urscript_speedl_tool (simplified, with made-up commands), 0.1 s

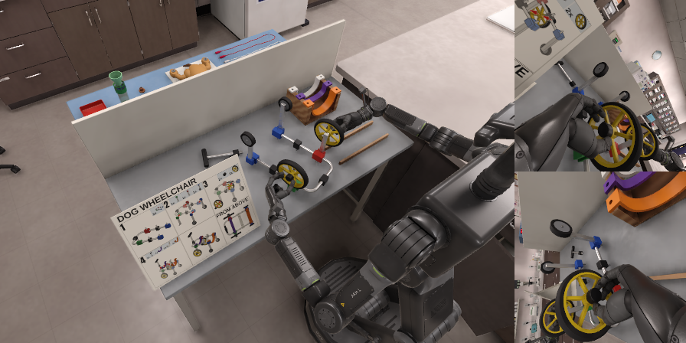R 361 1020 971, -64 1 -77, -58 65 49, 15, tips 13 33 123, 23 69 126, 6 56 123, -10 43 56, -22 42 51. L 146 1017 712, 64 0 77, 77 -9 -64, 37, tips 15 -21 124, 24 -73 126, 6 -72 126, -10 -40 66, -21 -39 59. Base. Camera 1179, 3 81 59, 100 -3 0

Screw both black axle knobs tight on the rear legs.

right: speedl(in_tool([0.000, 0.000, 0.000, 0.00, 0.00, 0.00]), a=5)
right: rq_move(204)
right: set_thumb([0.000, -0.016, 0.000])
right: set_index([0.001, 0.016, 0.002])
right: set_middle([0.000, 0.014, 0.000])
right: set_ring([0.000, 0.000, 0.000])
right: set_little([0.000, 0.000, 0.000])
left: speedl(in_tool([0.000, 0.000, 0.000, 0.00, 0.00, 0.00]), a=5)
left: rq_move(157)
left: set_thumb([0.000, 0.000, 0.000])
left: set_index([0.000, 0.000, 0.000])
left: set_middle([0.000, 0.000, 0.000])
left: set_ring([0.000, 0.000, 0.000])
left: set_little([0.000, 0.000, 0.000])
set_base([0.000, 0.000, 0.00])
